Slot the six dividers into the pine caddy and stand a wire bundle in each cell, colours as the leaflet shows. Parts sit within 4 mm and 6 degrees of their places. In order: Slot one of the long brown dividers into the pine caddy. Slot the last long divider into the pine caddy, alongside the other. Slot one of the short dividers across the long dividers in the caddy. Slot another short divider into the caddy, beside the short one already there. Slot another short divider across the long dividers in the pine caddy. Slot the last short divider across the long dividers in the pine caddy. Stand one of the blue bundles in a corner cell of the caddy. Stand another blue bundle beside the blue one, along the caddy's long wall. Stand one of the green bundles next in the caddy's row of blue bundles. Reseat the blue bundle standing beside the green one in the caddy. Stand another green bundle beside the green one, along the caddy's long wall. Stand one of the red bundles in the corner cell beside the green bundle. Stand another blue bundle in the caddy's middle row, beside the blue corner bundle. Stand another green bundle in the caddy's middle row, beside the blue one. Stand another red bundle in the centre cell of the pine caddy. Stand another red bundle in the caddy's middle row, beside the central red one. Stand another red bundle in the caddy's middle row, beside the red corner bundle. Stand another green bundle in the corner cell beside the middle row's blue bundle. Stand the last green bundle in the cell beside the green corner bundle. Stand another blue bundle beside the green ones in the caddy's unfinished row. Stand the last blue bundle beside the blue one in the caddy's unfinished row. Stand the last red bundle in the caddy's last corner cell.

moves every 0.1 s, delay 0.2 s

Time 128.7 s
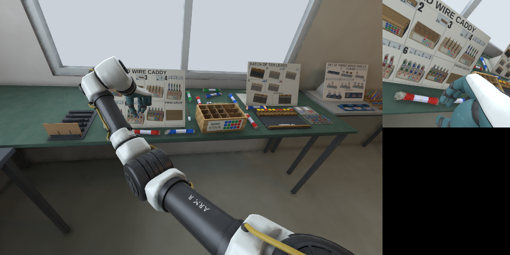C538 R454598393501600500535500594021t515529624i524565625m506565625r491540566l479539559e482587310 E460532

B519482537
B526476550
B531472559
B536468568
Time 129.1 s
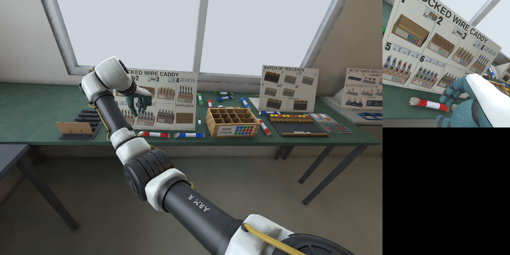C538 R454598393501600499535500594021t515529624i524565625m506565625r491540566l479539559e482587309 E460532

B538466572
B538466573
B536468570
B534469566
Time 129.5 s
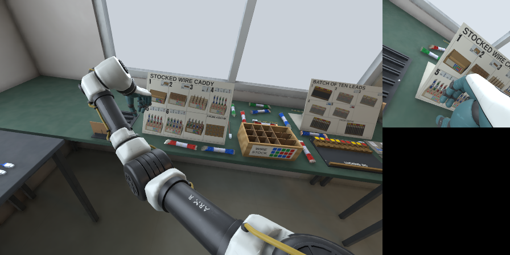C539 R454599392501600499535501594021t515529624i524565625m506565625r491540566l479539559e482587308 E460532

B530473557
B523479545
B516485533
B510491520
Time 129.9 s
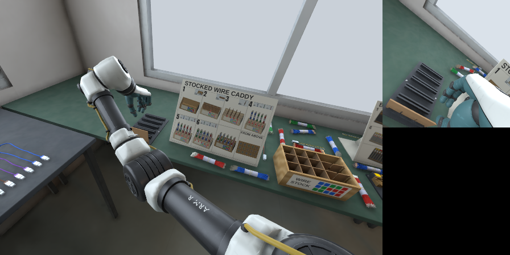C539 R454599391501600499535501594021t515529624i524565625m506565625r491540566l479539559e483587306 E460532

hold
hold
hold
hold
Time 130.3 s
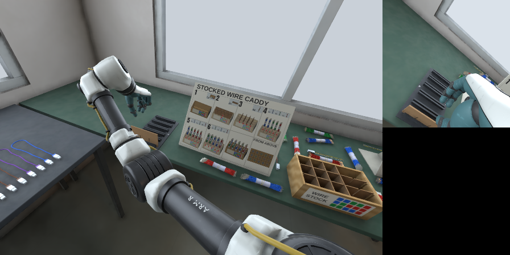C539 R454598391501600500535500594021t515529624i524565625m506565625r491540566l479539559e482587308 E460532

hold
hold
hold
hold
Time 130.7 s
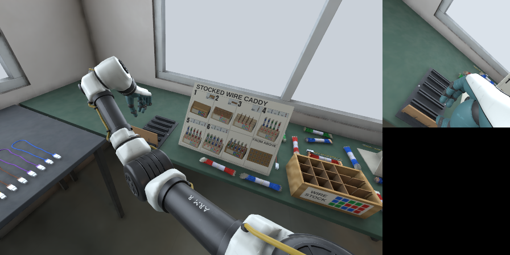C539 R454598392501600499535500594021t515529624i524565625m506565625r491540566l479539559e482587308 E460532

hold
hold
R502509498t500504500i500496500m500496500
R504520497t501507499i500498500m500497499r499500499
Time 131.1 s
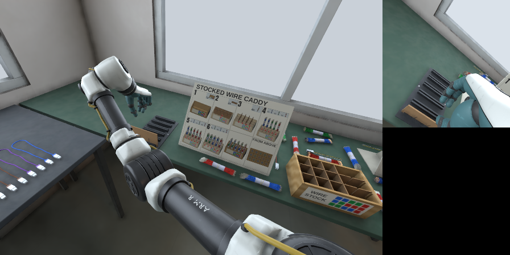C539 R454598392501600499535500594021t515529624i524565625m506565625r491540566l479539559e482587308 E460532

R507533496500501500500t500503500i500497500m500497500r499500500
R508539496501501501500t501507498i499497499m500496499r500500499l500500499
R507540497t500498500i500501500m500501500r500500501l501500500
R505534498t500506499i500497500m500498499r500500499l500500499
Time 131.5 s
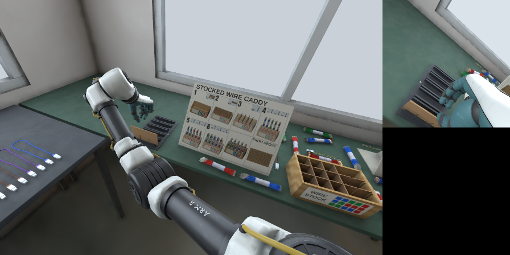C539 R457613391500600500536500593010t516535623i523561625m506560625r490540566l479539559e485596306 E460532

R502526498t499496501i501502501m500501501r500500501l500500501
R501518498t500502500i500499500m500497500r500500499l500500499
R500508498t499496501i500501500m500501501r500500501l500500501
hold
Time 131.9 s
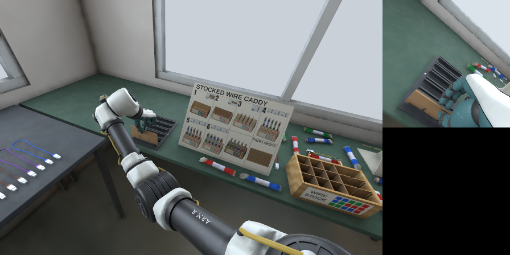C539 R457623391500600500536500593011t515535624i524561625m506560625r490540566l479539559e488603303 E460532

hold
hold
Rt500505500i500496500m500495500
Rt500505500
Rt500505500i500495500m500494500
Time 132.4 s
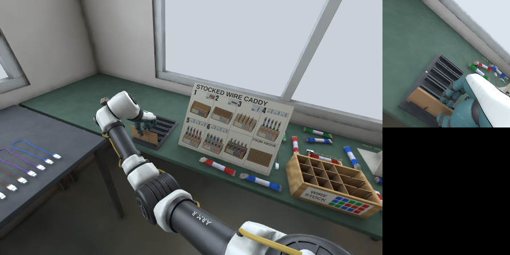C539 R458624391500600500536500593012t515533624i524561625m506560626r490540566l478539560e488603303 E460532

Rt500504500i500495500m500494500
Rt500504500i500495500m500494500
Rt500502500i500495500m500499499
Rt501506498i499498499m500496498r500500499
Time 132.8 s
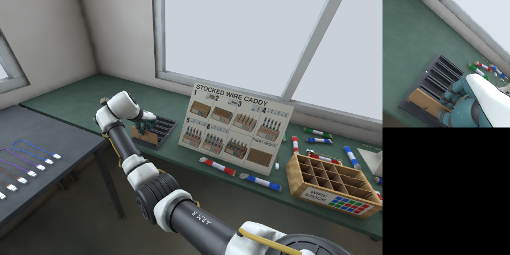C539 R457624391500600500536500593001t515538625i524555625m507554626r490540566l478539560e488603303 E460532

Rt502518493i498493497m499491495r500500497l501500498
Rt504528486i497488494m498485492
Rt504531484i497486493m498484491r500500497l501500497
Rt504530485i497486493m497483491r500500497l501500497
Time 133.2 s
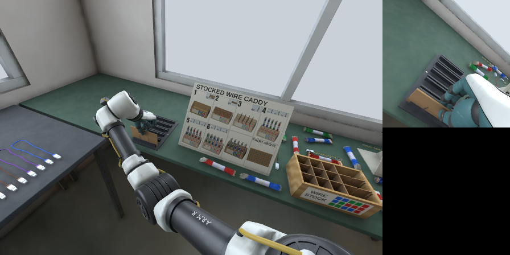C539 R457624391500600500536500593000t515540624i523553625m508553625r490540564l479539558e488603303 E460532

Rr500500497
Rr500500497l500500498
Ri496487494r500500497l500500498
hold
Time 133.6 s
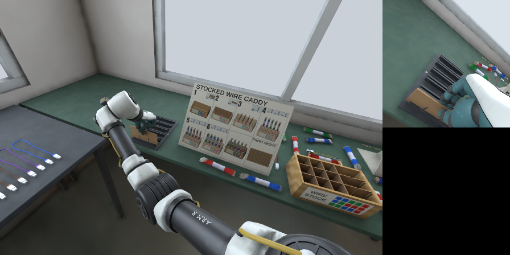C539 R458624391500600500536500593000t515540624i525552625m507552626r490540561l479539555e488603303 E460532

Rr500501498l501499500
hold
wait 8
R500487499
R500474499
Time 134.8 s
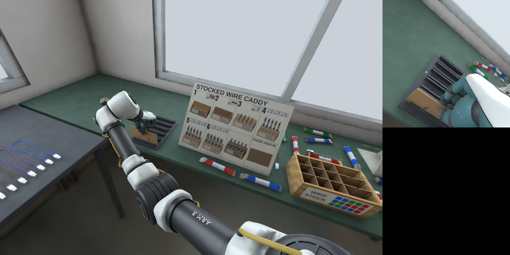C539 R457624391500600500536500593000t515540624i524553625m507552626r490541558l479539554e488603303 E460532

R500458499
R501452498
R501450498500501500500
R502457499500503500500
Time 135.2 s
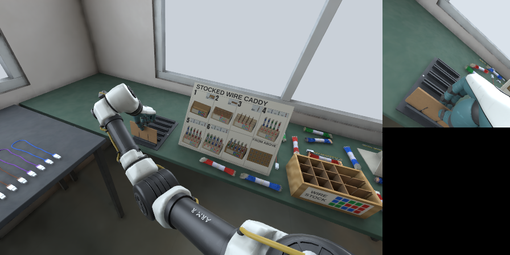C539 R458613391500600500536500593000t515540624i524553625m507552626r490541558l479539554e486597306 E460532

R506469500500509499500
R512481501501515499500
R517489501502518498500
R520491501502519498500
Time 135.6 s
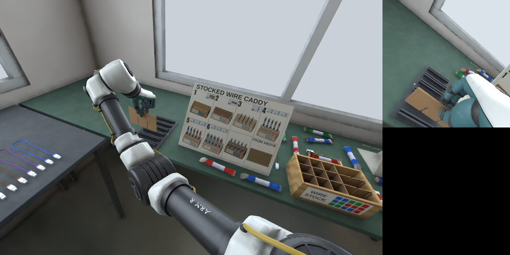C539 R459598391500600500544500590000t515540624i524553625m507552626r490541558l479539554e484588309 E460532

R519492501502518498500
R517492501502516498500
R513494500502512498500
R511495499502510498500
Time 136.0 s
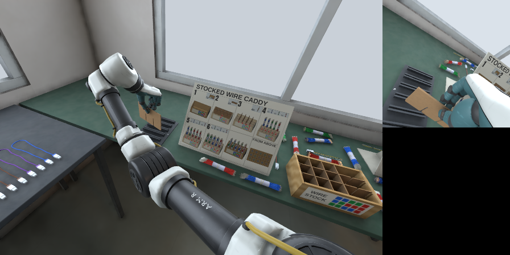C539 R467595392503600503565496576000t515540624i524553625m507552626r490541558l479539554e485585311 E460532

hold
hold
hold
B500500499
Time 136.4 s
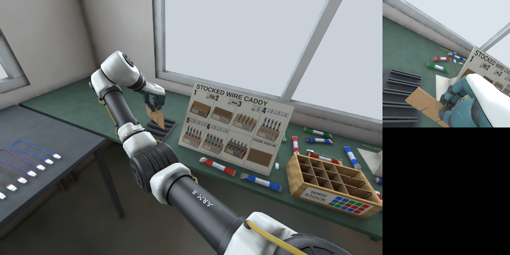C539 R471594393505600504573493568000t515540624i524553625m507552626r490541558l479539554e485584312 E460532

B496503492
B489509480
B481516466
B474522452
B469527441
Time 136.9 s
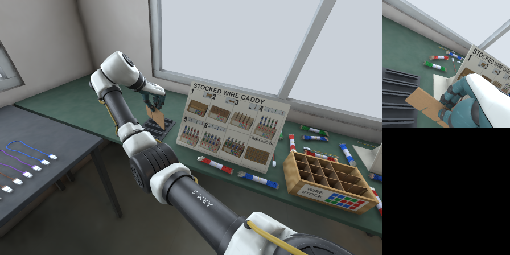C539 R471594392506600504573493568000t515540624i524553625m507552626r490541558l479539554e487584309 E460532

B465531434
R500499500 B463534429
B462535426
B462534427
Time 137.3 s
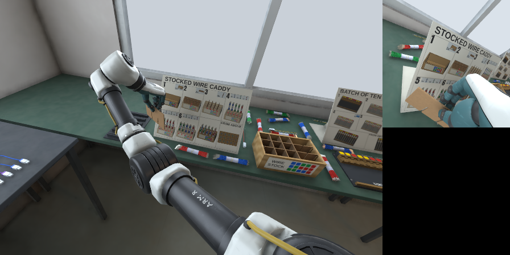C539 R470594392505600504573493568000t515540624i524553625m507552626r490541558l479539554e487584309 E460532

B464531432
B469527441
B475522452
B481516464
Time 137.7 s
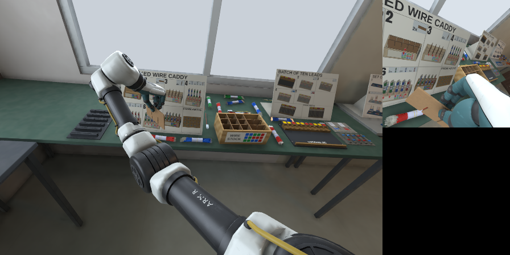C538 R470593393505600504573493568000t515540624i524553625m507552626r490541558l479539554e486584311 E460532

B489510478
B497503491
B504498493
B512495486
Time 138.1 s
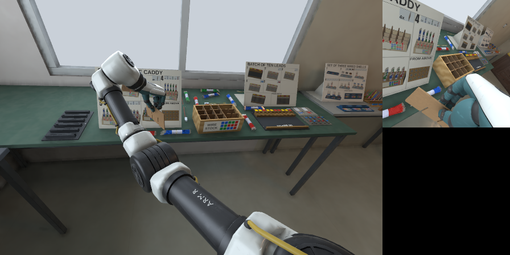C538 R471593394505600504573493568000t515540624i524553625m507552626r490541558l479539554e485584314 E460532

B519492475
B526489465
B532486457
B536484451
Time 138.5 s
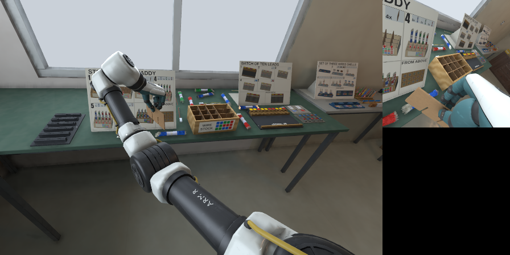C538 R471594394505600504573493568000t515540624i524553625m507552626r490541558l479539554e485584313 E460532

B540482445
B542481442
B542480441
B543480440
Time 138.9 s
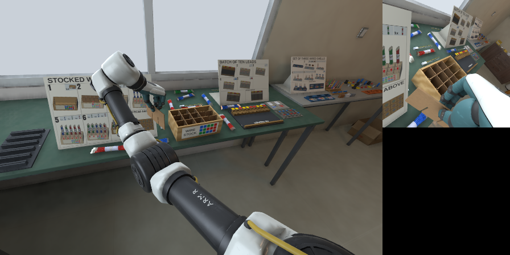C539 R471594393505600504573493568000t515540624i524553625m507552626r490541558l479539554e487584315 E460532

B542481442
B539483446
B535484451
B531486457
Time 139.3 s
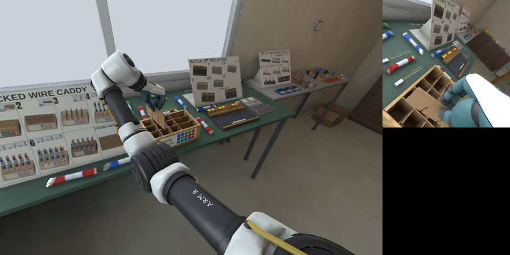C539 R471594393505600504573493568000t515540624i524553625m507552626r490541558l479539554e487584314 E460532

B525489465
B518492475
B511495484
hold
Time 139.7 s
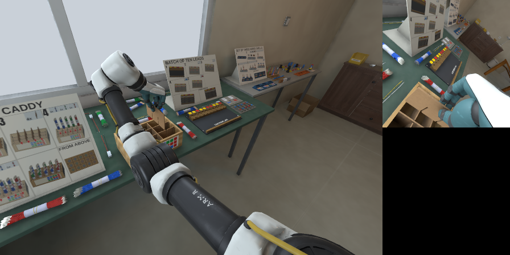C539 R471594392505600504573493568000t515540624i524553625m507552626r490541558l479539554e485584311 E460532

hold
hold
hold
hold
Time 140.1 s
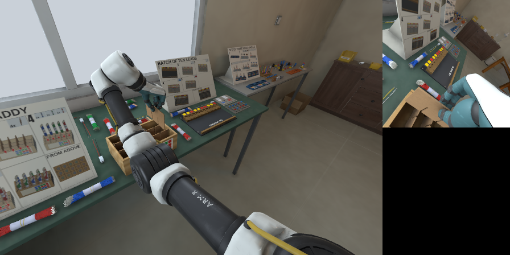C539 R471593392505600504573493568000t515540624i524553625m507552626r490541558l479539554e485584312 E460532

hold
hold
hold
R504507497499499501500
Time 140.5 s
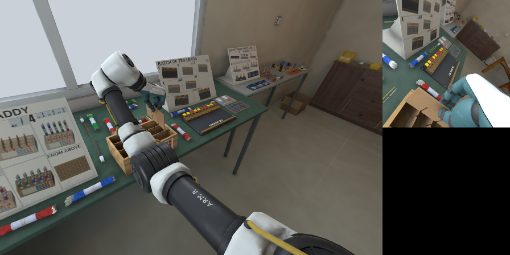C539 R471594393505600504573493568000t515540624i524553625m507552626r490541558l479539554e485584312 E460532

R507516497498498502500
R507520498
R503515498
R500508498
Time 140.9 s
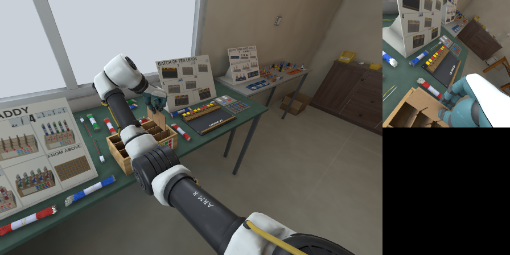C539 R472598392504600503572496569000t515540624i524553625m507552626r490541558l479539554e487589312 E460532

hold
hold
hold
R500499499499500500500
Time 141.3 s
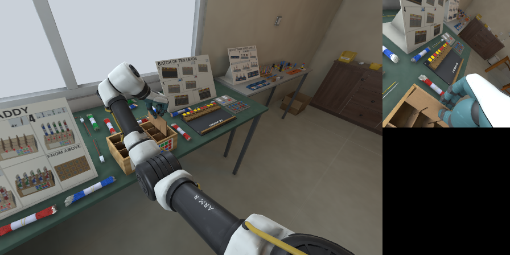C539 R473602392504600503572496569000t515540624i524553625m507552626r490541558l479539554e488591311 E460532

R501500499
R501501499499500499500
R501503499
R500503499
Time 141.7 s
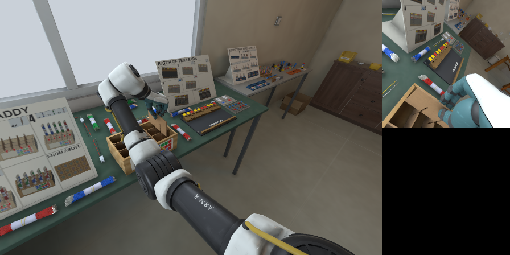C539 R473603392504600501572496569000t515540624i524553625m507552626r490541558l479539554e488590311 E460532

R500503498
R500503498
R500503498
R500502499
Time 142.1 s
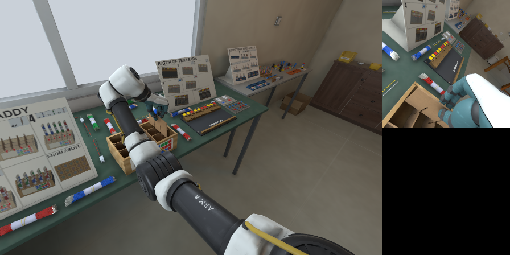C539 R473605392505600501572496569000t515540624i524553625m507552626r490541558l479539554e488591311 E460532

R500500499
hold
R500498498
hold
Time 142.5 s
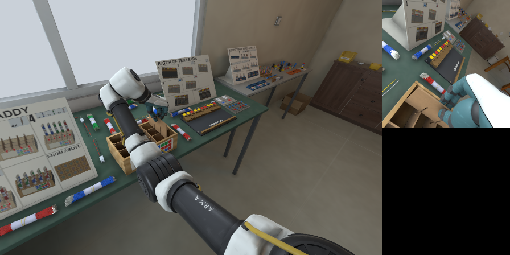C539 R473606392504600501572496569000t515540624i524553625m507552626r490541558l479539554e488592311 E460532

hold
R500506498
R500514498
R500523498
R500526499
R500526499
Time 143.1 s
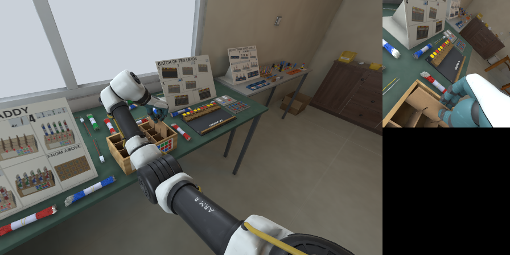C539 R473611392504600501572496569000t515540624i524553625m507552626r490541558l479539554e489595310 E460532

R500523498
R500517498
R499512498
hold
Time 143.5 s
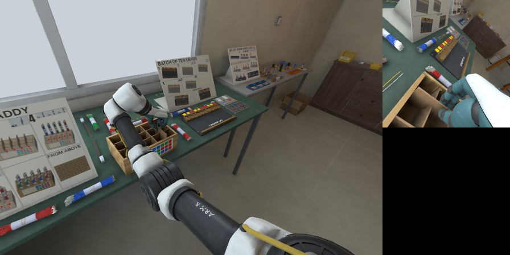C539 R473621392504600501572496569000t515540624i524553625m507552626r490541558l479539554e490599308 E460532

R500501498
hold
hold
Rt502516494i498493497m499491496
Rt499500500i500499500m500499500
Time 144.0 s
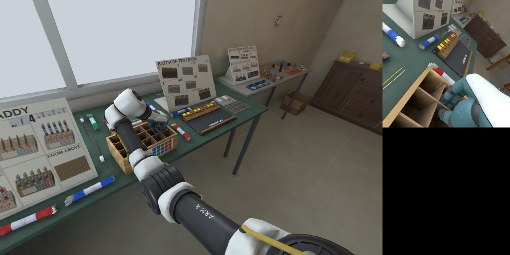C539 R473623392504600501572496569000t515540624i524553625m507553626r490541558l479539554e491600307 E460532

Rt500498500i500502500m500502500
Rt500496500i500504500m500504500
Rt500495500i500506500m500508499r500500502l500500501
Rt500495500i500506500r500500503l500500502
Rt500498500i500503500m500504499r500500504
Rr500500504l500500502
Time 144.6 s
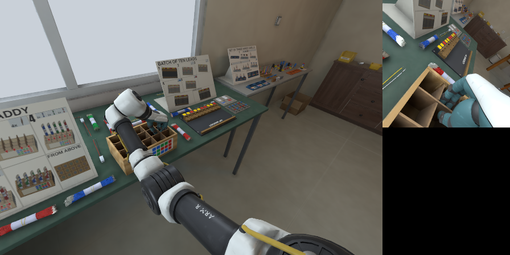C539 R473624392504600501572496569008t515535624i524558625m507558625r490541559l479539555e491600307 E460532

Rm500499500l500500502
hold
Rr499500502l500500502
hold
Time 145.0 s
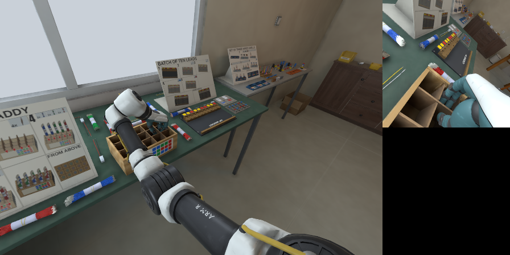C539 R473624392504600501572496569011t515534624i524560625m507560625r490541565l479538559e491600307 E460532

hold
R500487499t500494500i500505500m500506500r500500501l500501501
R500475499
R500463499
R501459498
R501459498
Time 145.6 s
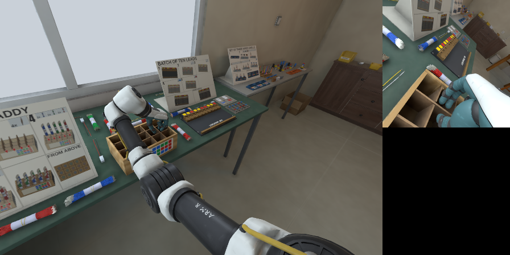C539 R473618392504600501572496569020t515529624i524564625m507565625r490541566l478539560e489597309 E460532

R500465498
R500478499
hold
hold
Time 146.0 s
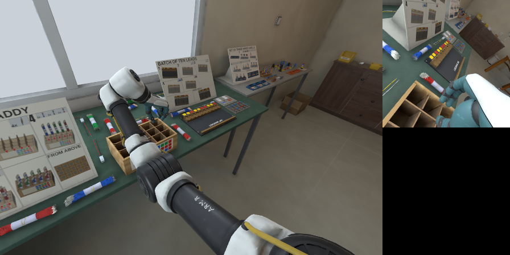C539 R473602392504600501572496569022t515528624i524565625m507566625r490541566l478539560e488590311 E460532

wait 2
Rt500499500i500503501m499499500
Rt500491502i499512503m499493496
Rt500476502i498526502m498481478
Rt501469500i495531499m500480461
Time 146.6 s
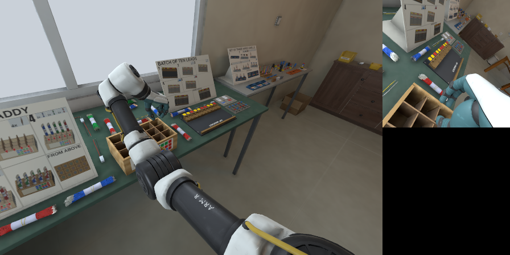C539 R473602392504600501572496569023t515528624i524567626m506565625r490541566l478539560e488590311 E460532

Rt500469497i495527497m498487461
hold
Ri495507498m501500488
Rm501500493
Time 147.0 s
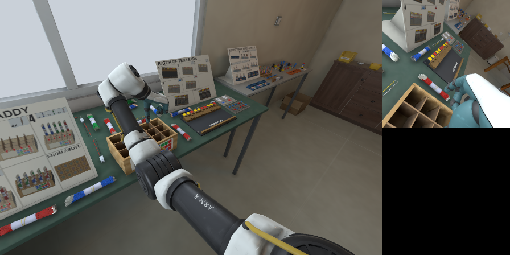C539 R473602392504600501572496569064t515493625i519601625m505543583r490541566l478539560e488590311 E460532

hold
hold
R498493498500497501500t500511501i499489501
R496489498500494502500
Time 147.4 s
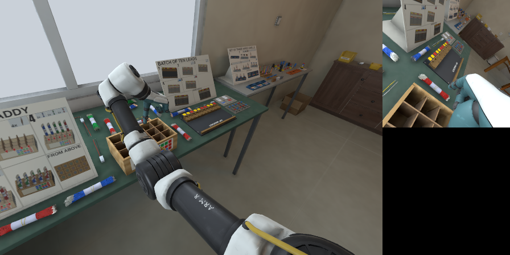C539 R473602392504600501572496569071t515488623i515605624m506544574r490541566l478539560e488590311 E460532

R494485497500491503500t500514501i500486501
R494483496499489502500t500512500i500487500
R495484496499490502500t500512500i500487500
R496486497499492501500t500513500i500488500
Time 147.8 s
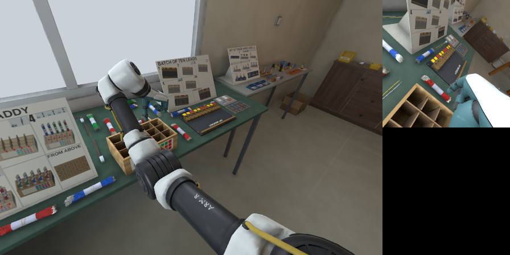C539 R471598392501600501564499577048t515503625i515589625m506543574r490541566l478539560e487590311 E460532

R498491497t500512500i500488500
R499495498t500510500i500493500
Rt500508500i500495500
Rt500501500i500495500l501500499
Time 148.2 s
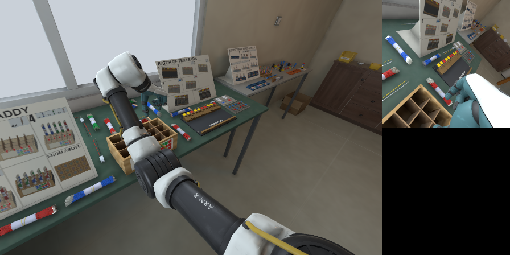C539 R470594391500600500558500581028t515517625i515575625m506543574r490541566l478539560e487589312 E460532

Rt501511498i502484497m500500498r500500498l501500498
Rt501505499i501495499m500501500r500499500l501500500 B499498503
Rt501514497i501488497m500500498r500500498l500500498 B496494511
Rt500496501i499508502m500500502r500500501l500500501 B491487522
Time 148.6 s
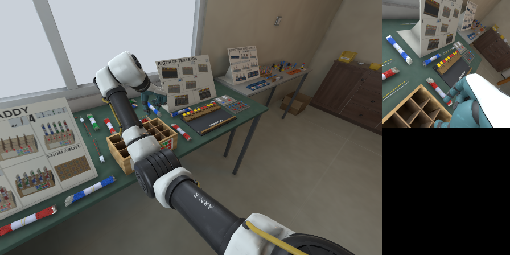C539 R470594391501600500558500581011t516527623i516563624m506543573r490540565l479539559e487589312 E460532

Rt499494501 B487480534
B484474544
B481469553
B478464561
